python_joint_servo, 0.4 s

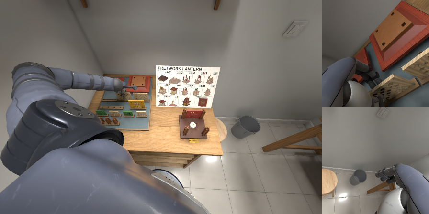R joints -20 132 28 111 101 -50 46, 529 -290 531, 0 0 -100, 100 0 0, 96, tips 15 -12 123, 21 106 124, 4 106 125, -13 107 122, -28 104 102. L joints 28 79 -70 90 24 -46 85, 415 590 101, -12 16 -98, -79 -61 0, 18, tips 15 -31 124, 24 -64 125, 7 -63 125, -10 -40 66, -22 -39 60. Torso joints 898. Base. Head 35 56. Camera 108 41 767, 46 32 -83, 58 -82 0
right.servo_j([-0.345, 2.299, 0.484, 1.934, 1.762, -0.871, 0.811])
right.gripper.move(0.096)
right.move_thumb(0.015, -0.012, 0.123)
right.move_index(0.021, 0.106, 0.124)
right.move_middle(0.004, 0.106, 0.125)
right.move_ring(-0.013, 0.107, 0.122)
right.move_little(-0.028, 0.104, 0.102)
left.servo_j([0.497, 1.376, -1.223, 1.574, 0.421, -0.800, 1.479])
left.gripper.move(0.018)
left.move_thumb(0.015, -0.031, 0.124)
left.move_index(0.024, -0.064, 0.125)
left.move_middle(0.007, -0.063, 0.125)
left.move_ring(-0.010, -0.040, 0.066)
left.move_little(-0.022, -0.039, 0.060)
torso.move(0.898)
base.move(0.000, 0.000, 0.000)
head.move(0.613, 0.978)

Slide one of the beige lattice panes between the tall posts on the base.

left.gripper.move(0.005)
left.move_thumb(0.015, -0.037, 0.124)
left.move_index(0.024, -0.057, 0.125)
left.move_middle(0.007, -0.057, 0.125)
left.move_ring(-0.010, -0.041, 0.066)
left.move_little(-0.021, -0.039, 0.059)
head.move(0.610, 0.977)
